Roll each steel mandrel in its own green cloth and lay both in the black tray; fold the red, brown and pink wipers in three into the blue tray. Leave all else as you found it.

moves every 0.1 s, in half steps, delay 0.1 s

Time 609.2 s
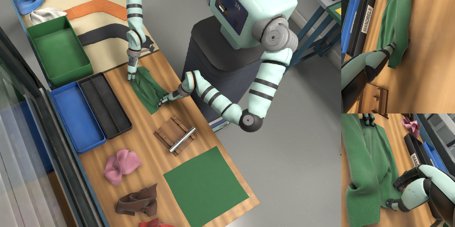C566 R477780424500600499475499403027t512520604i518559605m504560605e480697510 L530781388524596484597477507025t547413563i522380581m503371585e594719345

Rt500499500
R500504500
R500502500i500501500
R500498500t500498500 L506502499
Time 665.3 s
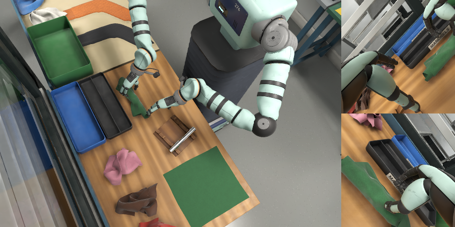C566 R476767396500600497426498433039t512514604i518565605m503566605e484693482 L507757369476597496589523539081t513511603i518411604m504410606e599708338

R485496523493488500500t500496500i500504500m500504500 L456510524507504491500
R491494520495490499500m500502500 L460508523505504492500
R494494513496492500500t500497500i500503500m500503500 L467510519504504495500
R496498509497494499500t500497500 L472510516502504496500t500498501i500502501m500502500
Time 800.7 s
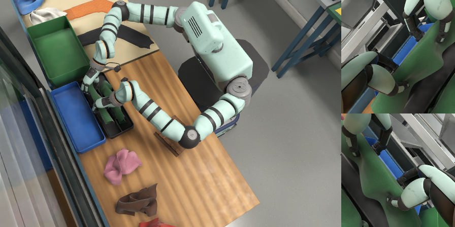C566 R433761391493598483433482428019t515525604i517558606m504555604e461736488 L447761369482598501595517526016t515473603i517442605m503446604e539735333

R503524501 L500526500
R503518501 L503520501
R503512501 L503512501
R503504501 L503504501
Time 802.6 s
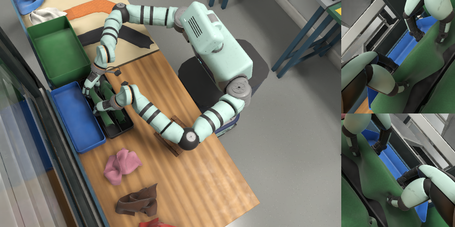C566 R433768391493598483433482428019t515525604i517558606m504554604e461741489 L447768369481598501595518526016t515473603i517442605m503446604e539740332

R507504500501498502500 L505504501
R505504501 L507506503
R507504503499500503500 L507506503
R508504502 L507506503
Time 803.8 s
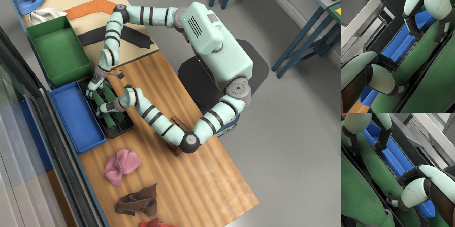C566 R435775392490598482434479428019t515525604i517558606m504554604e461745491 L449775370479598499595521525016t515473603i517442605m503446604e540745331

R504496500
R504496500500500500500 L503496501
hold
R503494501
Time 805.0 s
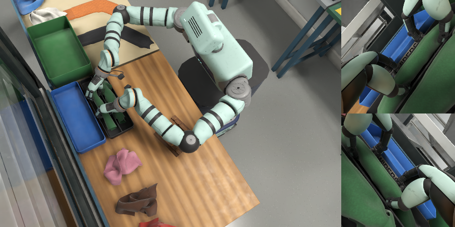C566 R435775392489598481434479428025t513521605i518559605m504558605e461745491 L448775369479598499595521525025t514479605i518441606m503442605e540745331

R503492501t499498500 L502492499
R503490501t500497500i500502500m500502500 L503490501t500502500i500499500m500498500
R503488501 L503488501i500499500
R503484501t501497500i500503500m500503500 L503484501t501502500i500497500m500497500
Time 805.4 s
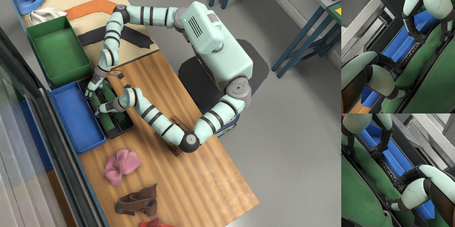C566 R435774391489598481434479428030t512518605i518560605m504560606e461745491 L448774369479598499595521524030t512483604i518440605m503440605e540744331

R503480501 L503480501
R503478501t501497500i500503500m500503500 L503478501t500503500i500496500m500497500
R503474501t500498500 L503476501
R502470499t500497500i500503500m500503500 L502472499t500503500i500497500m500497500
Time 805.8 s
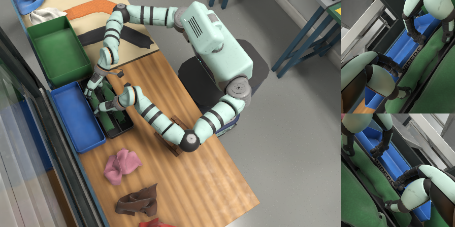C566 R435771392489598481434479428036t513515605i518563605m504563606e461743491 L448771369478598499595521525035t513485604i518437605m503437605e540743331

R502468499 L502468499
R503474501i500502500 L504472500
R503484501
hold
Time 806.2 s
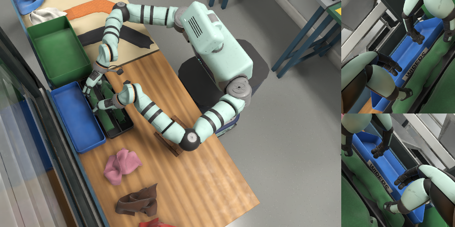C566 R435765391489598481434479428041t513512605i518566605m504566606e461740490 L448765369479598499595521525041t513487604i518434605m503434605e540740331

L501496502
hold
R504492502 L504492500
R505484504498502501500 L510484497500498500500
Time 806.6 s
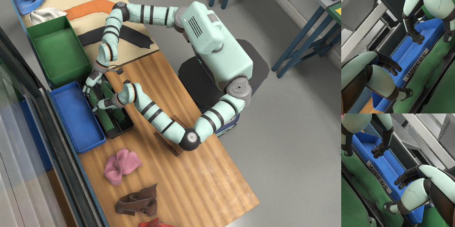C566 R435765391489598481434479428042t513512605i518566605m504566606e461740490 L448765369479598499595521525041t513487604i518434605m503434605e539739332

R505476509499504503500 L514476492502496499500
R508466514499504503500 L518466487501494497500
R510460517499506503500 L523458484501494497500
R511456519499506503500 L528456481500492496500
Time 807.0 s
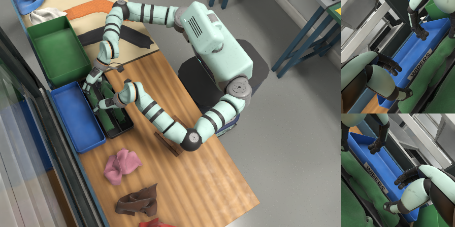C566 R435761393487597481433477429042t513512605i518567605m504566606e461738492 L450761367479598499594520527041t513487604i518434605m503434605e541737330

R513460522499504503500 L532458476501490495500e516468488
R514464524498504504500 L534464475501492495500
R515470526498504504500 L535470472500492496500
R516472528498502504500 L537470469500492496500
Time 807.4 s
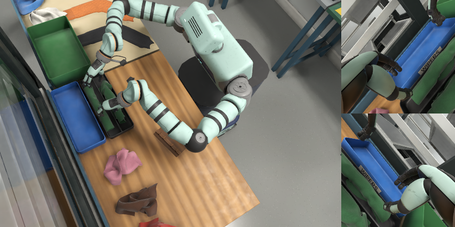C566 R437753398484597480431475432042t513512605i518567605m504566606e462734495 L457753362483598498593517533041t513488604i518434605m503434605e545730327

R516472528499502503500 L539472468501492495500
R517474529499502503500 L541474467501490495500
R520476530498502504500 L542476466500492496500
R519478533499502505500e510484524 L544478465500492496500
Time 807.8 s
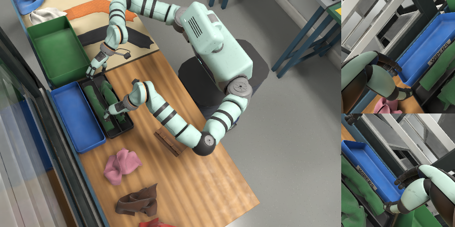C566 R441747404481596479430472434042t513512605i518567605m504566606e463730501 L465747355486599498591514539041t513488604i518434605m503434605e551726323

R519480533499502505500e511484531 L546480464500492493500
R522484533498502504500 L546482461500492493500
R522488533499502503500 L545488462501492495500
R520490530499500503500 L541490464500494496500
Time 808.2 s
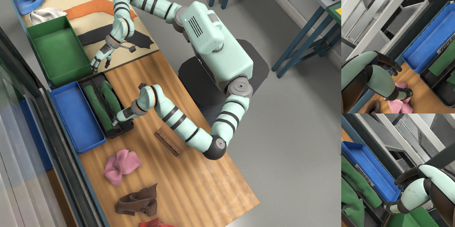C566 R445744411477595477431468436042t513512605i518567605m504566606e466727509 L474744347490599497589510544041t513488604i518434605m503434605e560722319

R517494525499500503500 L537494469500496496500
R514496520 L528496476500496496500
R508496514 L517496485
R504496507500500500500 L509496495
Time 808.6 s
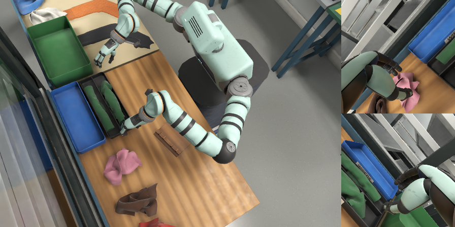C566 R448743417475594477431466436042t513512605i518567605m504566606e469725515 L482743340493600497588508548041t513488604i518434605m503434605e568721315

hold
hold
L505496492
L510494482502498499500
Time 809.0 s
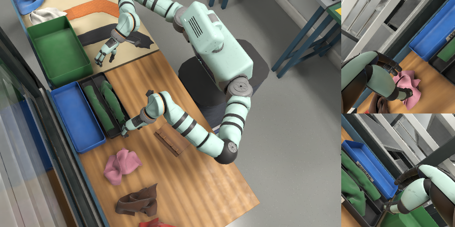C566 R448743417475594477431466436042t513512605i518567605m504566606e469725516 L483743339493600497587507548041t513488604i518434605m503434605e569721315

L518494471502496499500
L521494462501494497500
L524492451501494497500
L526492445501492497500
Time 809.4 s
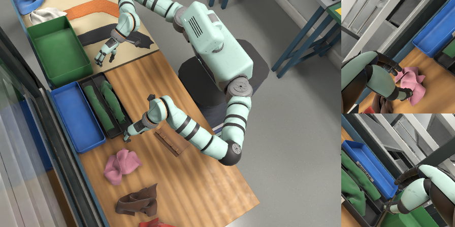C566 R448743417475594477431466436042t513512605i518567605m504566606e469725516 L486742333495600498586506550041t513488604i518434605m503434605e573721314

L527496444502492496500
L529496443502490496500
L529496443501490497500
L528496446501490497500
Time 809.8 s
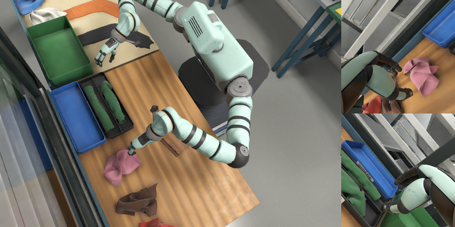C566 R448743417475594477431466436042t513512605i518567605m504566606e469725516 L491741320497600499583503556041t513488604i518434605m503434605e580722312

L528496446502490496500
L527496444502488496500
L527498444501488497500
L528500446501488497500
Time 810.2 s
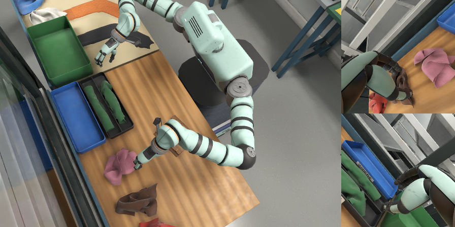C566 R448743417475594477431466436042t513512605i518567605m504566606e469725516 L497741308500600501578500562041t513488604i518434605m503434605e586722311

L528500446501486497500
L528504446501484497500
L527506444502484499500
L527508444503484498500
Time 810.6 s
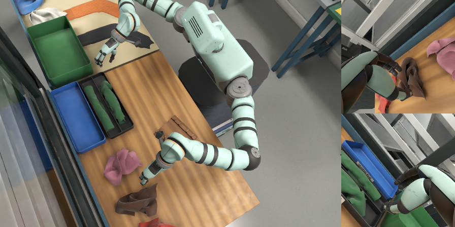C566 R448743417475594477431466436042t513512605i518567605m504566606e469725516 L503743295502600502571497570041t513488604i518434605m503434605e590722310

L528510446502484496500
L528512446501482497500
L525510452502484499500
L522508459502486499500
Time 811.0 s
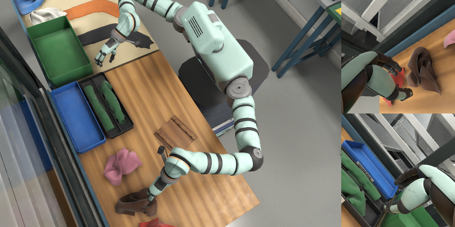C566 R448743417475594477431466436042t513512605i518567605m504566606e469725516 L509745283503600505562494578041t513488604i518434605m503434605e592723310

L517506469499488498500
L512504481499492498500
L507500491
hold
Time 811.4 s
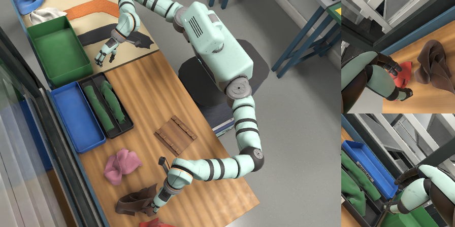C566 R449743417475594477431466436042t513512605i518567605m504566606e469725516 L512748276504600506555493583041t513488604i518434605m503434605e593724310

hold
hold
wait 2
L500496504
hold
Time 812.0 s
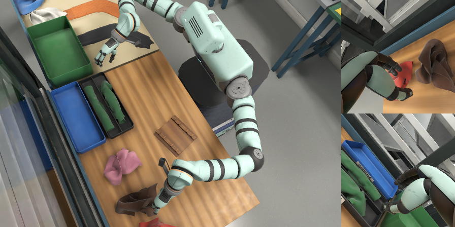C566 R448743417475594477431466436042t513512605i518567605m504566606e469725516 L512748275504600506555493583041t513488604i518434605m503434605e593724310

hold
L501496502
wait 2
L502496503499504498500
L504498502496508498500
